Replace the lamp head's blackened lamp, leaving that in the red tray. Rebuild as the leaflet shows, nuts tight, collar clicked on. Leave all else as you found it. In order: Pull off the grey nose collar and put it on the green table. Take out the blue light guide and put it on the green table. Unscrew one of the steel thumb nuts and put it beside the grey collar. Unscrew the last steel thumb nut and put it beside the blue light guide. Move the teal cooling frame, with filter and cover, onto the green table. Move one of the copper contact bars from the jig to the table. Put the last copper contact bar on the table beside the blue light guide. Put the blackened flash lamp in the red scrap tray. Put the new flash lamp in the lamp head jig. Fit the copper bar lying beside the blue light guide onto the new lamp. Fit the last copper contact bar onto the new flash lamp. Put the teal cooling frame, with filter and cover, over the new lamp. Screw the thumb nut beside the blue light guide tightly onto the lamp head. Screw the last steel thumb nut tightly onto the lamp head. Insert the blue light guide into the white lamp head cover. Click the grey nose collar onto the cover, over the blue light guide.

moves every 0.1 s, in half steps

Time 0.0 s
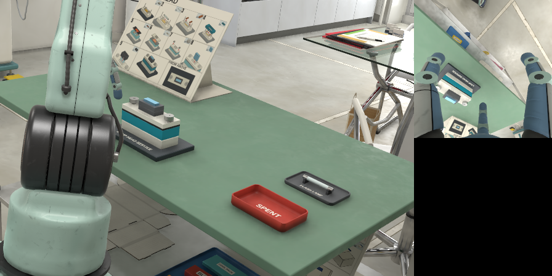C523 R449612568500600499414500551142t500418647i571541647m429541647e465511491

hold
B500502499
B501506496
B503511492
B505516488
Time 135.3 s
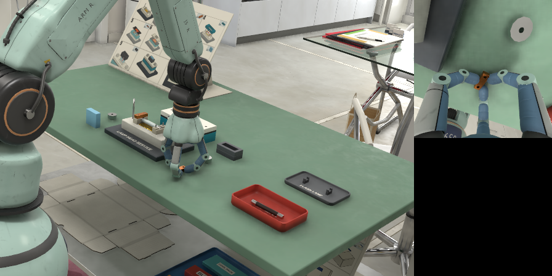C523 R504661569500600500571500430017t500484633i514509633m486509633e473525534

hold
Rt500503500i497498499m503498499
Rt500503500m502498500
hold
Ri498498499
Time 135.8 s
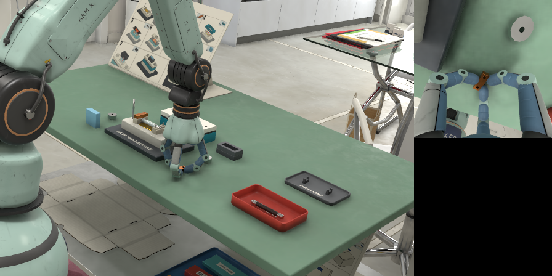C523 R504662569500600500571500430016t500483632i513508631m487508631e473525534

Rm502498499
R500500500t500503499
R500490500
R500474500
R497452505
R492434515
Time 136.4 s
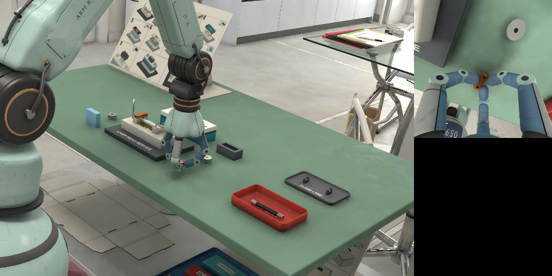C523 R504658569500600500571500430015t500483632i512508631m488508631e471522531

R485418531
R477410548
R472418566
R466434578
R460458592
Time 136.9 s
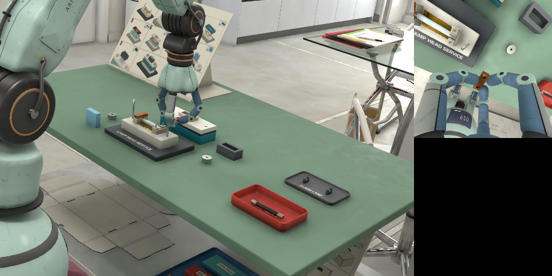C523 R497634584501600500571499430015t500483632i512508631m488508631e461515528

R456486594501502502500
R464524578
R477554553
R491556526
R496546508
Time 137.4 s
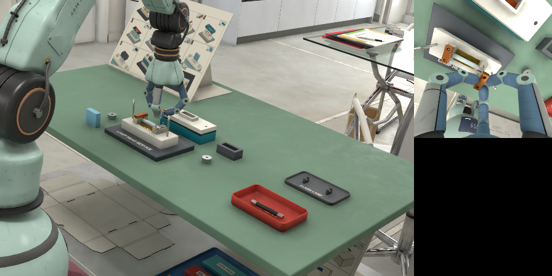C523 R490641601500600500570500429015t500483632i512508631m488508631e461523540

R500526500
hold
hold
hold
R500500500
R498504501
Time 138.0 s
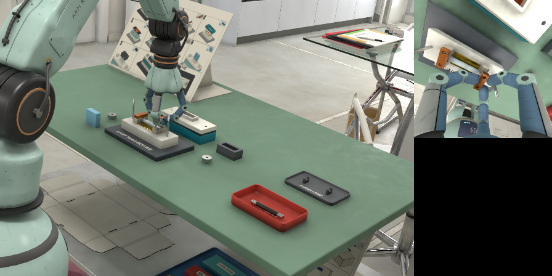C523 R489644601500600500570500429015t500483632i512508631m488508631e462524541

R498506501500498500500
R498506501
R500506500
R500506500
R500506500
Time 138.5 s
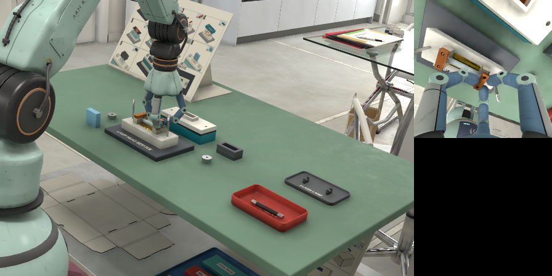C523 R489646602500600500571500430015t500483632i512508631m488508631e462525542

R500506500
R500508500
R500508500
R500506500
hold
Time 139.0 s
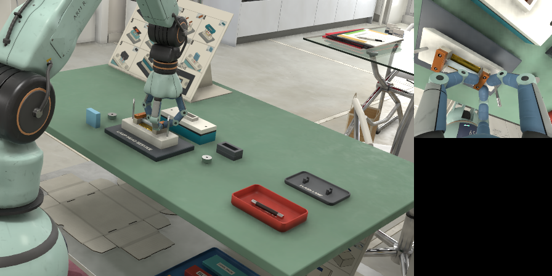C523 R489648602500600500571500430015t500483632i512509631m488508631e463526543

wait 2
Rt500501500i499499500m500499500
Rt500500499i499500500m501500500
Rt500498500i502501500m498501500
Rt500496500i504502500m496502500
Rt500494500i507503500m493503500
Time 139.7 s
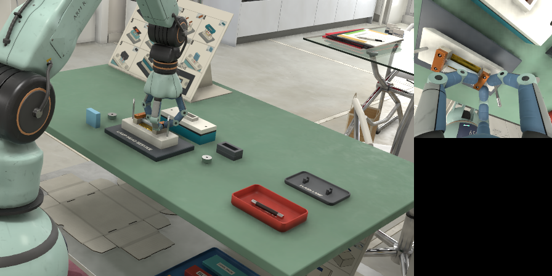C523 R489648602500600500571500430018t500481632i513510631m487509631e463526543

Ri506502501m494502501
Rt500498500
hold
R500482500
R499448498i501500500m499500500
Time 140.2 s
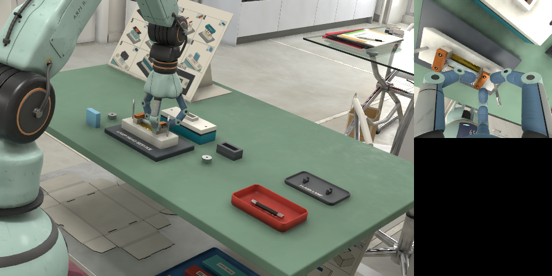C523 R489646602500600500571500430029t500477632i519511632m481511632e462525542

R499424498
R499416498
R500438500
R501472502
hold
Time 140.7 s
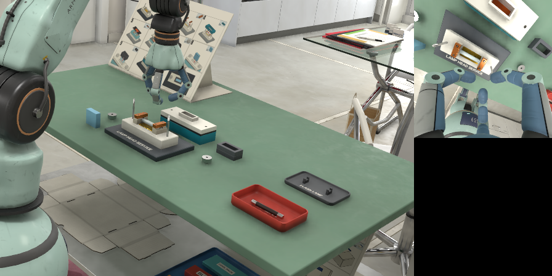C523 R489630601500600501571500430030t500477632i520511632m480511632e459518535

hold
hold
Rt500498503i502501503m498501503
Rt500485511i513507511m487508511
Rt500464516i532518516m468518516
Rt500452512i544525512m456526512
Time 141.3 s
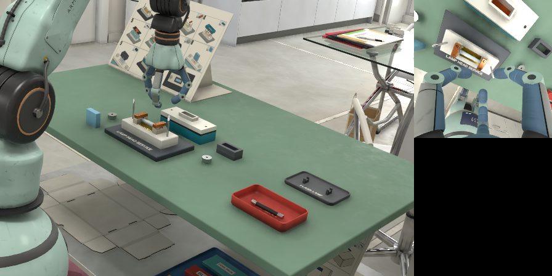C523 R489630602500600500571500430058t500462643i532518643m468518643e459518535

Rt500456503i539523503m461523503
Ri524514498m476514498
hold
hold
hold
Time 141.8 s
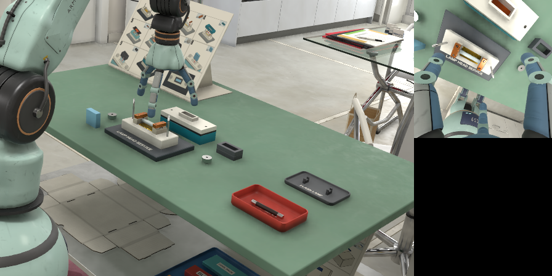C523 R489630602500600500571500430142t500419647i571541647m429541647e459518536

R517492523499466498500t500512500i490494500m510494500
R534484550499430498500t500514500
R544492568500412500500i491495500m509494500
R548502575500406500500t500507499i491495499m509495499
R549510577500404500500t500505500i491495500m509495500
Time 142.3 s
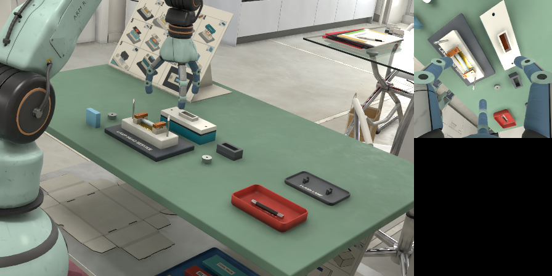C523 R498628615500600500599500483120t500433647i559534647m441534647e464528544

R548518572500404500500t500505500i491494500m510495500
R543538566502402499500t500505500i491495500m509495500
R535558554502408499500t500507500i496498500m504498500
R524570538502428499500t500507500i496498500m504498500
R515568521502454499500t500499500i496498500m504498500
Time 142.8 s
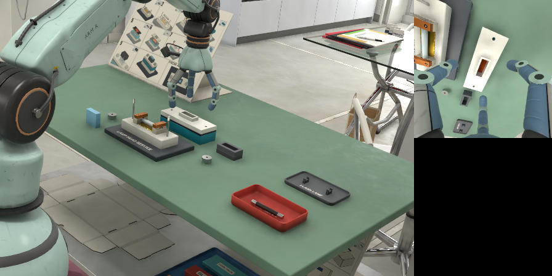C523 R508640631499600499579501562098t500442647i549528647m451528647e470549558

R508544509502476499500t500505501i486492499m514491499
Rt500502500i499500500m500499500
Rt500504500i498499500m502498500
Ri506503500m494504500
Ri504502500
